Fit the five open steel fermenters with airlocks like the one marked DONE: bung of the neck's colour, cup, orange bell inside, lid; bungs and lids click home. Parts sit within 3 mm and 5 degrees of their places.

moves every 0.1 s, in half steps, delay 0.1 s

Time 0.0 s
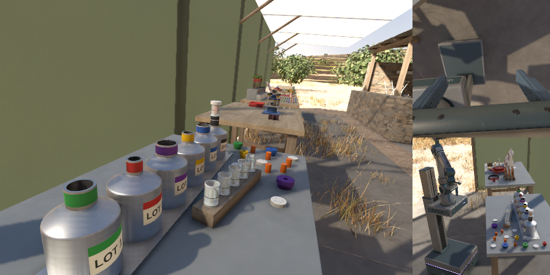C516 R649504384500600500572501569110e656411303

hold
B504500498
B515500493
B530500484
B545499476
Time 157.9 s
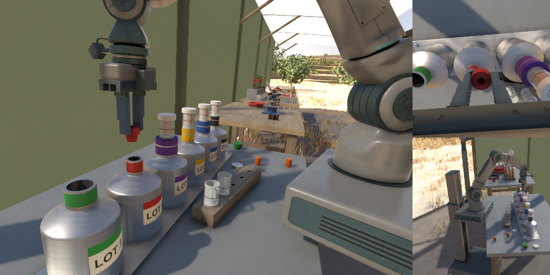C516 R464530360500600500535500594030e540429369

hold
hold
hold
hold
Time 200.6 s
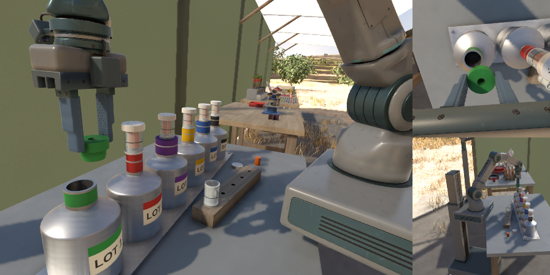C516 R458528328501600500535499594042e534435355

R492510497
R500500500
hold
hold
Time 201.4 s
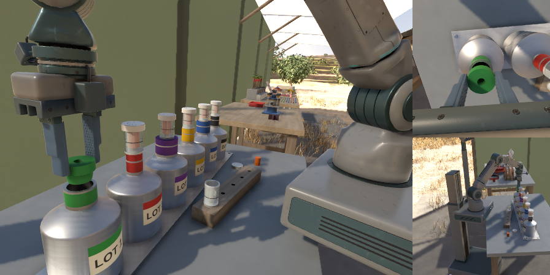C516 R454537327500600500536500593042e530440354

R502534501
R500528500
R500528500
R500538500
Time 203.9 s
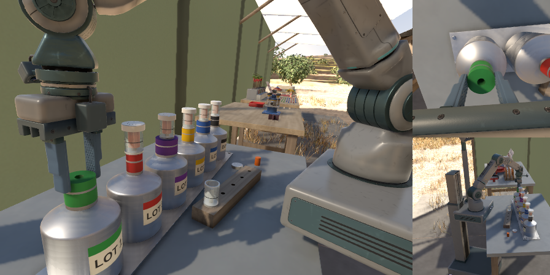C516 R454542327500600500536500593044e528442353

hold
hold
R502494501
R504468501
R518446503
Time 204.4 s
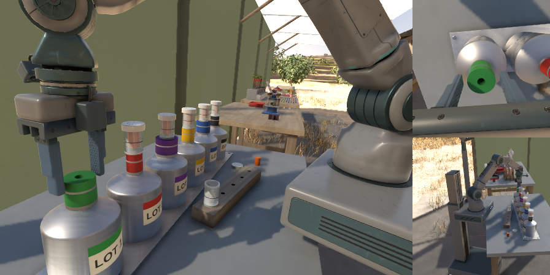C516 R454541327500600500536500593058e528442353

R552446511
R586468522
R605492534
R607508541
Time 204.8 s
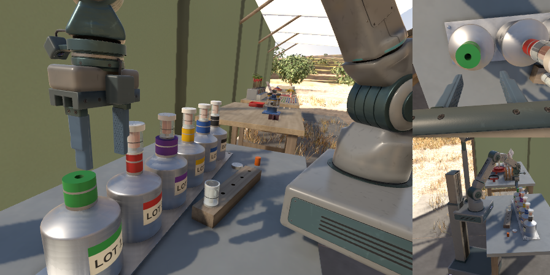C516 R466532330499600500536500593058e537433356

R601520551
R595526559501498498497
R588532569
R582536574
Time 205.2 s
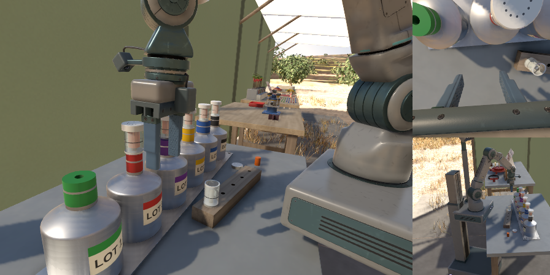C516 R487536341499600500535500594055e550423361

R574538581
R565542587
R555544589
R547546588
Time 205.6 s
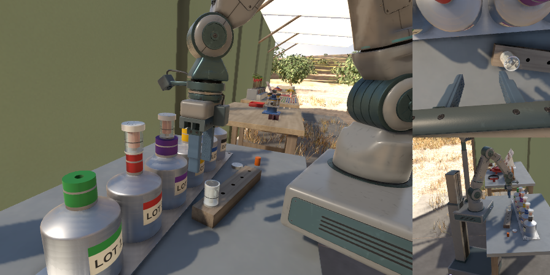C516 R501544357500600500535500594055e557419367

R534546571
R523540550
R511524526
R503508510
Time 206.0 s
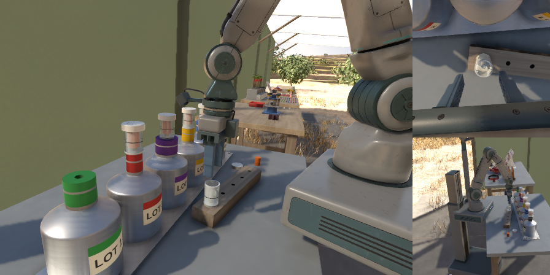C516 R507553370500600500535500594055e555420372

hold
hold
R500520500
R500538500
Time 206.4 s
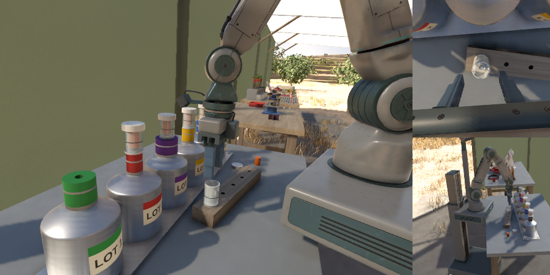C516 R507553370500600500535500594055e555420372

R498552499
R497552500
R500546500
R500536500
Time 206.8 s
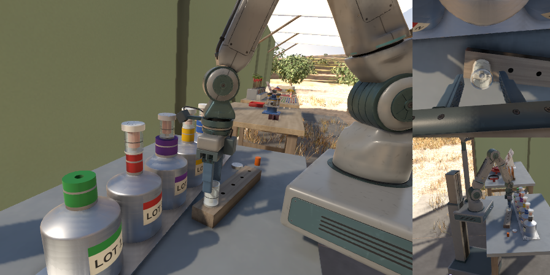C516 R507563370500600501535499594055e546425372

R500520500
hold
hold
R500498500500500500476
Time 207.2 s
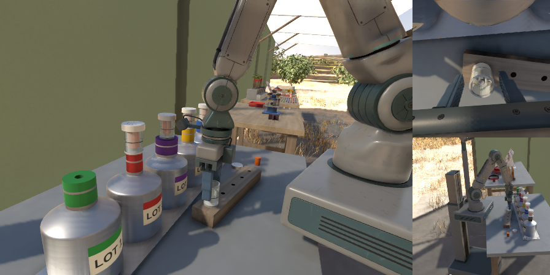C516 R507567370500600501535499594055e542427372

hold
hold
hold
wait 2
R502472501
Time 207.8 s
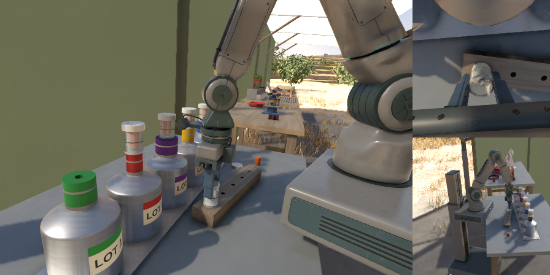C516 R507567370500600501535499594034e542427372

R501442498
R499410492
R493400480
R480402457
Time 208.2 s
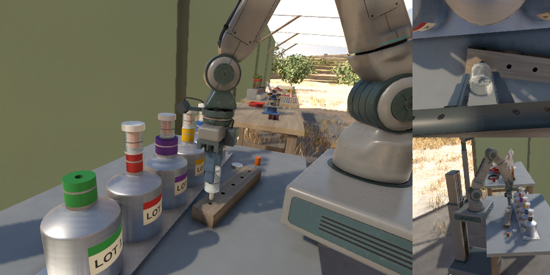C516 R507554369500600501535500594034e551422372

R469414434
R459428419
R449436414
R441442415
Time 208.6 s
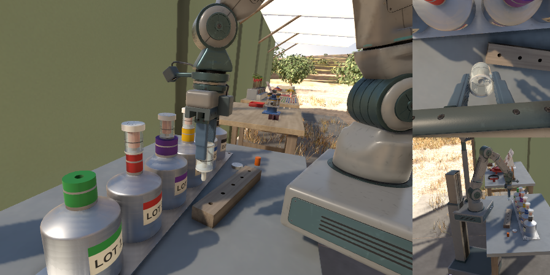C516 R500537356500600501535499594034e562417368

R433448419
R425452426
R419456431
R409460439
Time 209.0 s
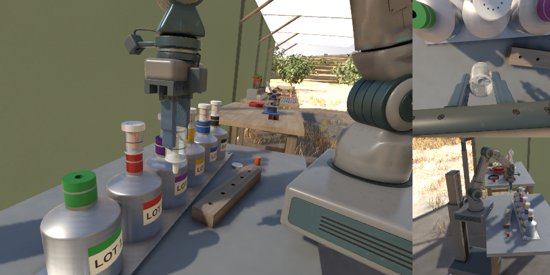C516 R486527340500600501535499594034e557419364

R403464447
R398470456
R399478464499502502500
R412492477
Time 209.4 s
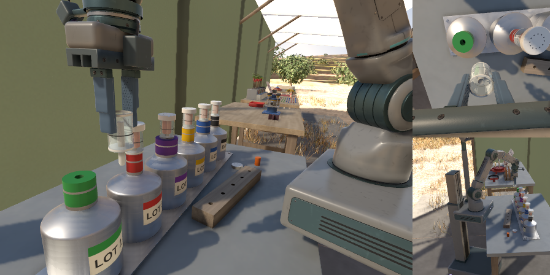C516 R467520330501600501535499594034e544427359

R434504485
R462506494
hold
hold
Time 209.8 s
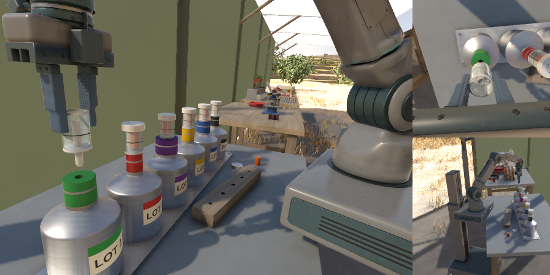C516 R455520327500600500536500593034e534435356

R502500501
hold
R500508500
R498522499
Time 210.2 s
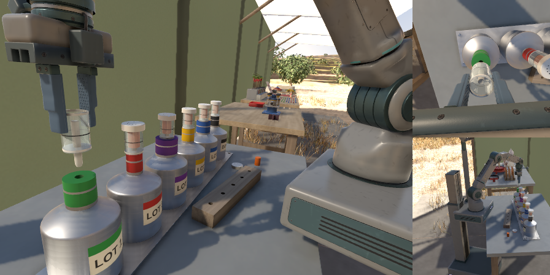C516 R455520327500600500536500593034e534435356

R497534500
R497540500
R499538502
R500536500
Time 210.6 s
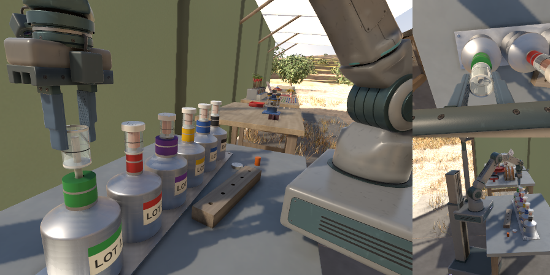C516 R454527327500600500536500593034e532437355

R500526500
R500514500
hold
hold
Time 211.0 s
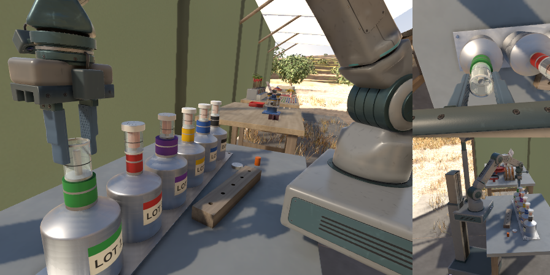C516 R454531327500600500536500593034e530438355

R500500500
hold
hold
hold
R500500500500500500517
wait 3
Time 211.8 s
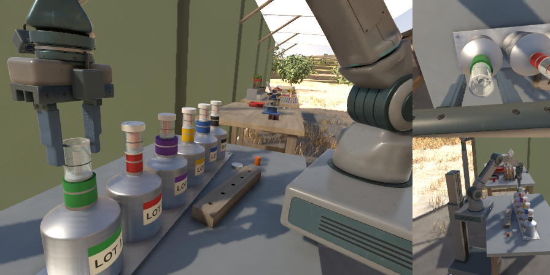C516 R454531327500600500536500593051e530438355

R500490500
R502466501
R507440508
R521424526
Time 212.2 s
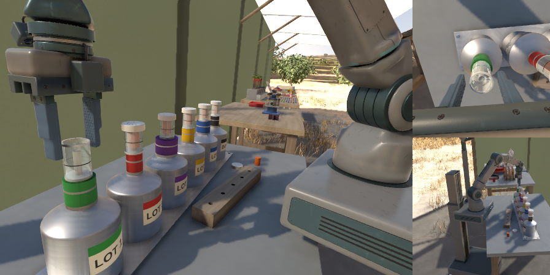C516 R454527327500600500536500593051e531438355

R537426548
R554450571
R566478585
R571500591
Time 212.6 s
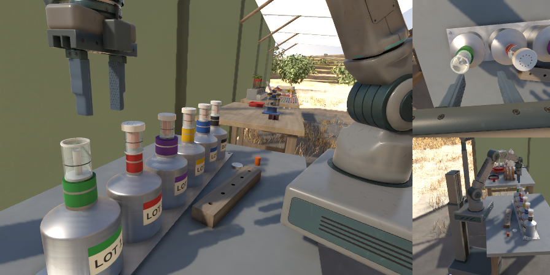C516 R463515338500600500536500593051e541429360

R571510591
R571516591
R570520590
R570524590
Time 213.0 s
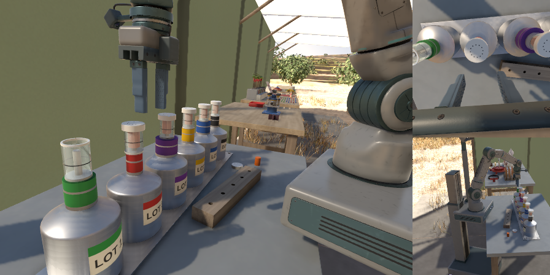C516 R477517356499600500536500593051e554421368

R569526592
R569528592
R568530589
R569532587
